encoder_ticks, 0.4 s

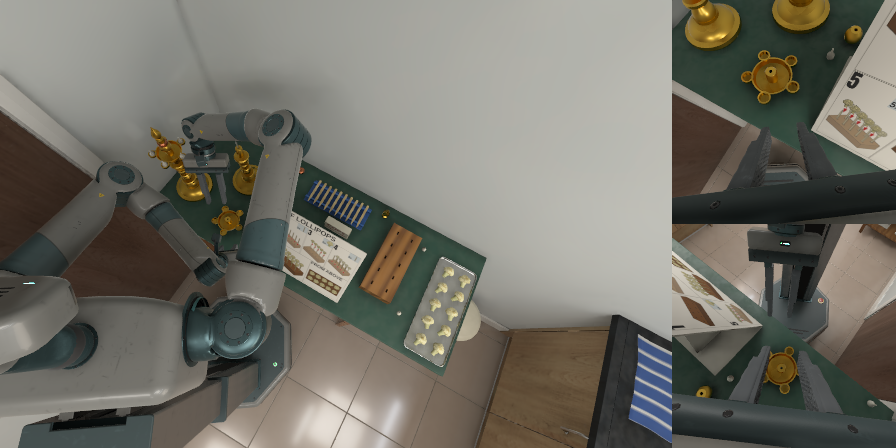R joints 97 16 -121 87 -53 76 57, 510 -69 219, -51 0 -86, 1 100 -1, 41. L joints 72 -11 -125 118 41 -98 146, 370 -88 86, 50 4 -87, 8 -100 0, 39. Torso joints 856. Base. Camera 51 -370 1227, 33 -10 -94, -6 -99 9
3146,2228,671,3036,1448,2915,2696,41,2872,1920,629,3393,2519,939,3705,39,856,0,0,2048

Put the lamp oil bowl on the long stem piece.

3021,2184,632,2937,1389,2845,2652,41,2872,1920,628,3392,2518,939,3705,39,856,0,0,2048
